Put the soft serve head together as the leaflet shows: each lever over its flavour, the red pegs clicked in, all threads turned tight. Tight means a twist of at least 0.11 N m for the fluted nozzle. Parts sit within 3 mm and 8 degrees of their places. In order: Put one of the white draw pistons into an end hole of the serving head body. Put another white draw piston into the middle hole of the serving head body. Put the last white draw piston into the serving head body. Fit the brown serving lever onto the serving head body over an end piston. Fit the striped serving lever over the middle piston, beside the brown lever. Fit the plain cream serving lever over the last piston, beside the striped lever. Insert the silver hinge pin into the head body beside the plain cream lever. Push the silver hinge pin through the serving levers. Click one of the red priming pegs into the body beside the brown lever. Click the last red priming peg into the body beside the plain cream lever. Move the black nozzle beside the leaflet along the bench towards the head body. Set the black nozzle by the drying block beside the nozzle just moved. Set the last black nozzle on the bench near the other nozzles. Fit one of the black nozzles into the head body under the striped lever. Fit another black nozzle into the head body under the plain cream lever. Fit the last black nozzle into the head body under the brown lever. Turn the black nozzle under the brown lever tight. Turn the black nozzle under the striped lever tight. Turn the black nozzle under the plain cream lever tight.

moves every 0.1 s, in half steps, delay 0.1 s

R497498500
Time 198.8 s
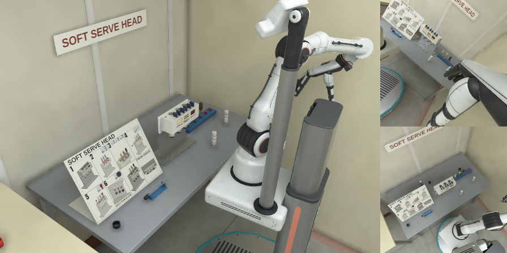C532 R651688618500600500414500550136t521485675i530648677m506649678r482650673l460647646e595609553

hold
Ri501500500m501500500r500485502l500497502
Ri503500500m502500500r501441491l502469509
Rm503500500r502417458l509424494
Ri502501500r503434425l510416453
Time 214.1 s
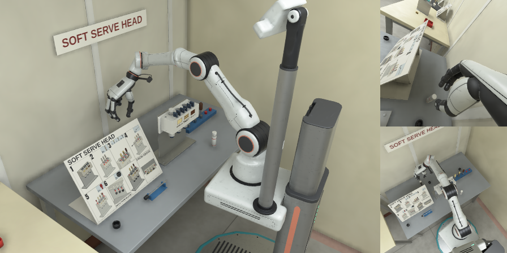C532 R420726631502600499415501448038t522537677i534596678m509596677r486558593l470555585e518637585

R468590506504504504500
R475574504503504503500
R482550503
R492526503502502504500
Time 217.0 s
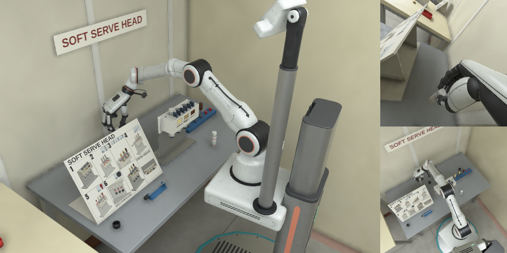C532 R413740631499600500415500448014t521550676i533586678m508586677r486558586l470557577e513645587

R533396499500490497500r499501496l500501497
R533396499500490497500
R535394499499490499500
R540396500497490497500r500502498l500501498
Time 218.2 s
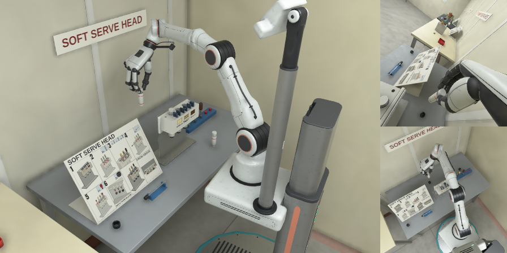C532 R449684632498600501430500429014t521550676i533586678m508586677r486561579l469560572e535622578

R609492500498488496500
R610496499498490496500
R608500499497490495500
R602500499497490495500
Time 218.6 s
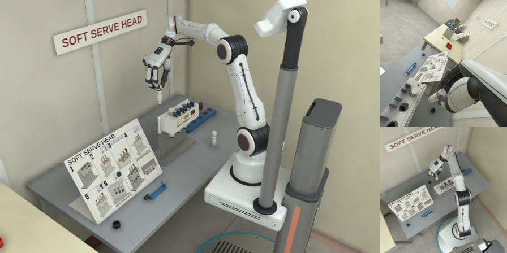C532 R471682632498600501436500423014t521550676i533586678m508586677r486561579l469560572e545615573

R584500499497492497500
R561498498497494497500
R535500499
hold
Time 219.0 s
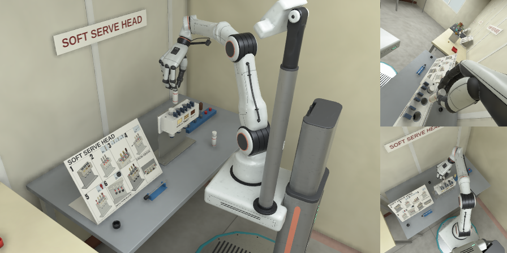C532 R489682632498600500441499420014t521550676i533586678m508586677r486561579l469560572e552612570

hold
hold
R503518500497500497500
R504538501494500498500
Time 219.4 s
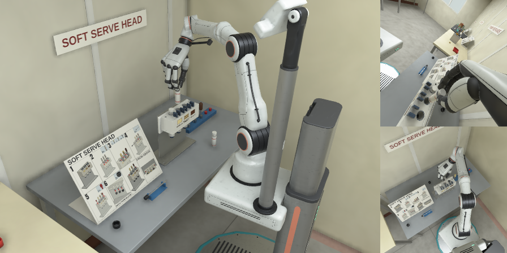C532 R491682632499600500441499419014t521550676i533586678m508586677r486561579l469560572e552612570

R506544502494500500500
R504534501497500500500
R504526498
R500522497
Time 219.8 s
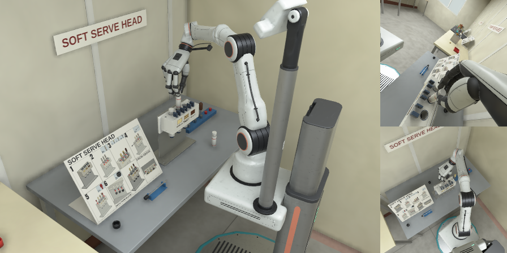C532 R491690633500600496441497419014t521550676i533586678m508586677r486561579l469560572e551613573

R501528499
R503536497
R504544498
R503546497
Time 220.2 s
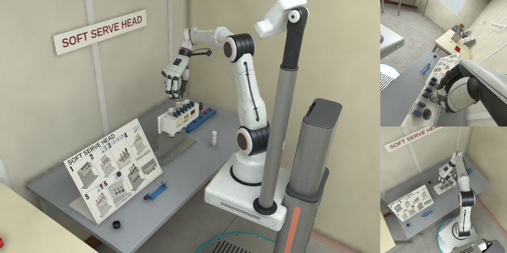C532 R491697632501600496441497419014t521550676i533586678m508586677r486561579l469560572e550614574

R501544499
R501538499
R503520500
R504506498
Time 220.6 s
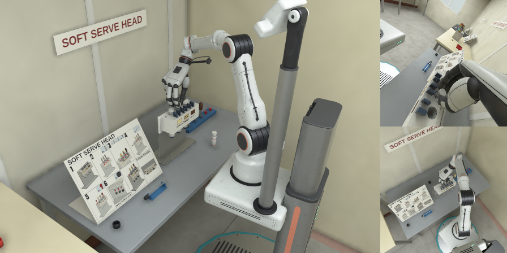C532 R491707632501600496441497419014t521550676i533586678m508586677r486561579l469560572e549615576

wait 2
Rt501513496i499492498m500493498
Rt501500500i500499500m500499500
Rt500499500i500501500m500501500
Rt500499500i500502500m500502500
Rt500499500i500502500m500502500
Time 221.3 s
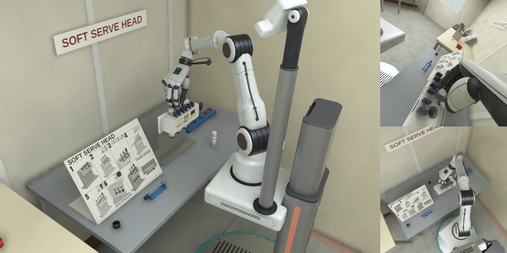C532 R491707632500600496441497419017t521548676i534587678m508587677r486561579l469560572e550615576

Rt500498500i500503500m500502500
Rt500489500i500509500m500509500r500500504l501498505
Rt500490500i500510500m501511500r500498505l500498505
Rm501512501r500497510l501497508
